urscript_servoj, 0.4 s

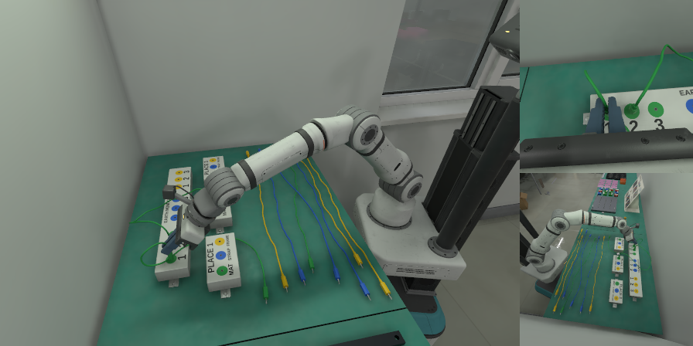R joints -34 40 64 -20 36 30, 747 409 886, 66 20 -73, 28 -96 0, 6. Torso joints 247. Base. Camera 471 822 1424, 9 -81 -59, -99 -10 -1
servoj([-0.5935, 0.6938, 1.1207, -0.3564, 0.6255, 0.5229])
rq_move(242)
set_torso([0.247])
set_base([0.000, 0.000, 0.0000])

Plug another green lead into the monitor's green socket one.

servoj([-0.5920, 0.7006, 1.0823, -0.3222, 0.6848, 0.4871])
rq_move(254)
